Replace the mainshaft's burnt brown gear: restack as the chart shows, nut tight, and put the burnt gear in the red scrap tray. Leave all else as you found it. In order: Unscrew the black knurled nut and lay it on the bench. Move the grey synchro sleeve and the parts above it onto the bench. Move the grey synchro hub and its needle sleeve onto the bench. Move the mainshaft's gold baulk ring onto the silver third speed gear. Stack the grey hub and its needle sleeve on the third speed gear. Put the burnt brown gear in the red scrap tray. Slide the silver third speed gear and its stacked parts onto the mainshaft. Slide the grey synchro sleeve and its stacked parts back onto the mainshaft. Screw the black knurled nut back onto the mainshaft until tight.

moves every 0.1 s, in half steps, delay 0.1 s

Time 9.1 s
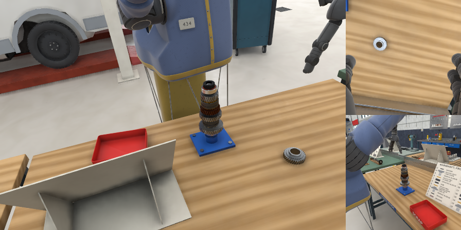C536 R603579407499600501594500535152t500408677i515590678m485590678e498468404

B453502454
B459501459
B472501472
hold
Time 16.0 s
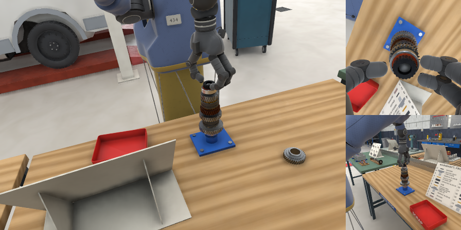C536 R518595419500600500565500424046t500465659i515534660m485534660e415475424

R502504499t500503500i500495500m500495500
Rt500505500i500495500m500495500
R502498501498502501500t500505500i500495500m500495500
Ri500495500m500495500
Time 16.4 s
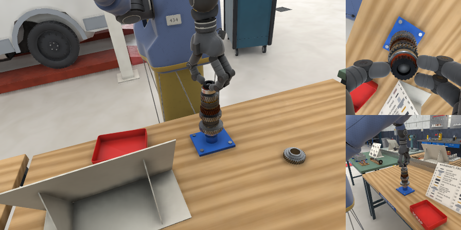C536 R518596418500600500565500424035t500470658i515527660m485527660e415476423

R503498503500498500500t500498500i500495500m500495500
R503498503500500500500i500499500m500495500
Rt500502498i500499499m500499499
R501498504t500509496i500494497m500495497
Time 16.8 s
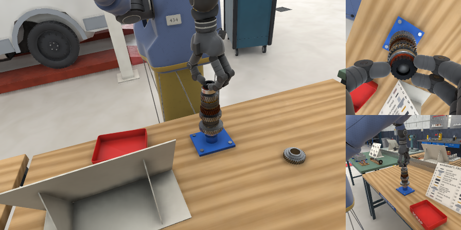C536 R518596418500600500565500424032t500469659i515524660m485523660e415475423

R501498504500496500500t500514494i500490495m500491495
R501498504500476500500t500510496i500492497m500492496
R501496504500456500500e499494504
R501496504500444500500t500510496i500490496m500490496
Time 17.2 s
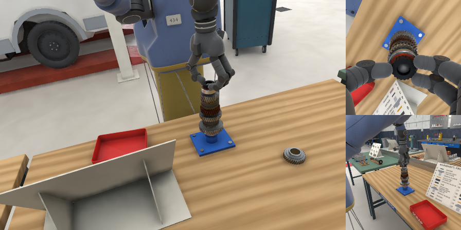C536 R518596418500600500573500432028t500473657i515524659m485523659e415476423

R503498505501438502500t500511496i500488495
R504498507499424502500t500512495i500487494m500490495e505490505
R504498507498408501500t500514495i500485494m500488495e504484509
R502498508500400500500e503486510
